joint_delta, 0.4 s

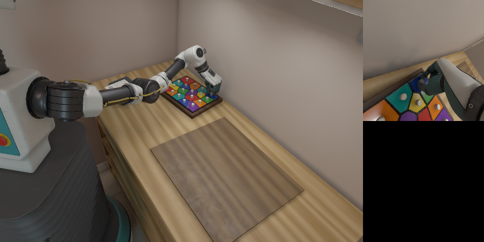R joints 67 28 36 -22 -89 75, 564 -617 49, 0 0 -100, -18 -98 0, 2, tips 15 34 125, 16 59 126, 7 44 69, -10 41 61, -21 40 55. Torso joints 233. Base. Camera -457 -588 772, 73 8 -68, 15 -99 4

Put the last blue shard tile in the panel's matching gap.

R501500493500505502506t500496500i499503500m500500500r500500500l500500501
